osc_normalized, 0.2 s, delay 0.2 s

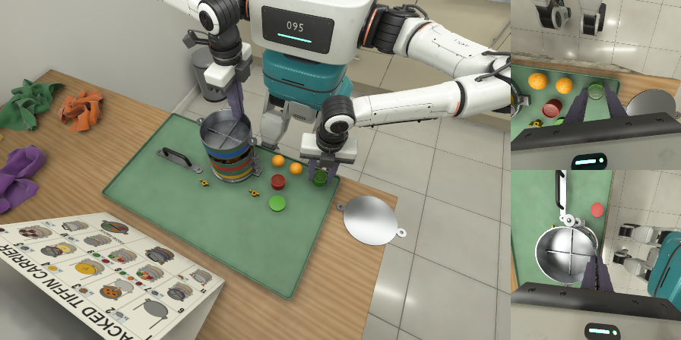R 388 -56 176, 0 0 -100, -100 0 0, 4. L 398 205 29, 0 1 -100, -29 96 1, 40. Base. Camera 782 253 679, -42 -30 -85, -47 88 -7

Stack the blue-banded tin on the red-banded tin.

[0.004, -0.003, -0.044, 0.003, 0.005, 0.001, 0.78, 0.000, 0.000, 0.000, 0.000, 0.000, 0.000, 0.44, 0.000, 0.000, 0.000]
